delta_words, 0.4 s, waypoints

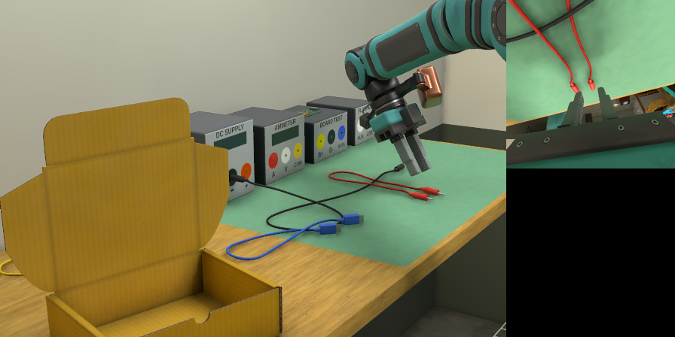R 313 438 1480, 39 85 -36, 69 0 72, 28. Base. Camera 1340, -1 28 96, 100 2 0

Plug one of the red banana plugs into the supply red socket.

R right 20 down 37 near 15 ccw 1 B500500500
